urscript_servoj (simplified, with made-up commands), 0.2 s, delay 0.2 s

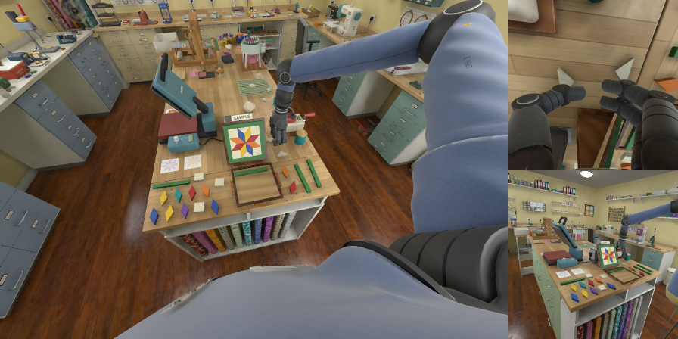R joints 103 41 -121 98 -64 9 -37, 787 -286 61, -2 6 -100, -100 -4 1, 22, tips 0 -23 159, 15 22 160, -15 22 160. Torso joints 765. Base. Head -12 52. Camera 130 -23 712, 59 -13 -80, -22 -98 0
servoj([1.7909, 0.7241, -2.1112, 1.7057, -1.1176, 0.1537, -0.6438])
rq_move(217)
set_thumb([0.000, -0.023, 0.159])
set_index([0.015, 0.022, 0.160])
set_middle([-0.015, 0.022, 0.160])
set_torso([0.765])
set_base([0.000, 0.000, 0.0000])
set_head([-0.2174, 0.9162])

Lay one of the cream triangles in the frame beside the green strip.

servoj([1.7377, 0.6365, -2.0980, 1.5351, -1.0951, 0.1912, -0.7148])
set_thumb([0.000, -0.022, 0.159])
set_base([0.000, 0.000, -0.0006])
